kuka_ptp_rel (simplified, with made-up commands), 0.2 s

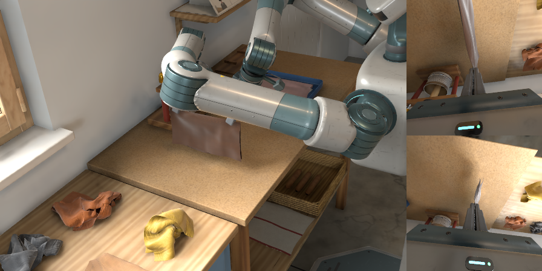R joints 119 -4 -98 110 -88 81 -66, 484 145 187, 41 -1 -91, 1 100 -1, 2. L joints 113 31 -106 99 92 -76 67, 684 146 181, 31 -1 -95, 1 100 0, 2. Torso joints 600. Base. Camera -192 1293 990, 48 -69 -54, -85 -52 -7

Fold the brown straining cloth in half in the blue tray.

R: PTP_REL {A1 -0.03, A2 -0.19, A3 -0.02, A4 -0.24, A5 0.04, A6 0.04, A7 -0.09}
R: GRIP(0.0)
L: PTP_REL {A1 -0.04, A2 0.17, A3 -0.01, A4 0.02, A5 -0.01, A6 0.07, A7 -0.12}
L: GRIP(0.0)
SET_base({forward -4.9, left -45.9, turn_left -0.07})
